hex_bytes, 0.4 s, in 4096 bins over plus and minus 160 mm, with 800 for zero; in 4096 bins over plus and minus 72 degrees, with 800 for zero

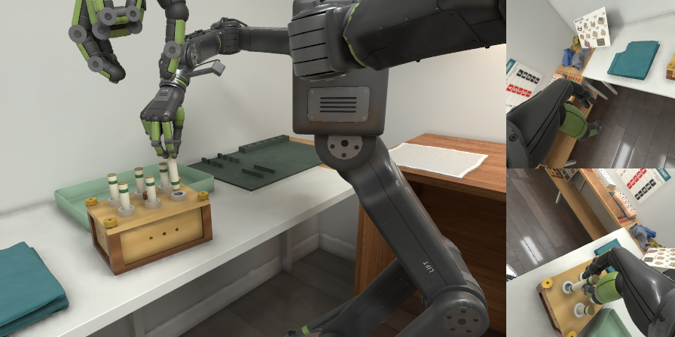R -185 211 785, 1 100 1, -31 1 -95, 9, tips 15 34 124, 24 56 125, 6 61 125, -10 43 56, -22 42 51. L -111 15 377, -1 100 0, 99 1 12, 34, tips 15 -22 125, 24 -71 125, 6 -71 125, -10 -40 66, -21 -39 59. Base. Camera 1192, -1 31 95, 100 3 0

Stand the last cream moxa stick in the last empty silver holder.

8088188057FE8007F6FFF80080080080080080080080080080080080080080080080A8077FB800800800A65800800800800800800800800800800800800800800800800800800
